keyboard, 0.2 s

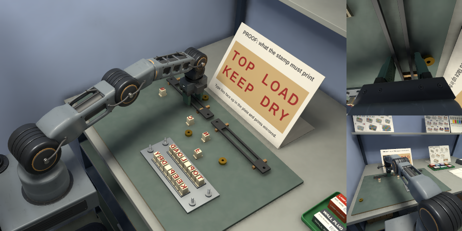R 73 1034 1198, -1 100 1, 84 0 55, 47. Base. Camera 1070, 0 69 73, 100 0 0

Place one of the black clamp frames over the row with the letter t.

> f1 x40
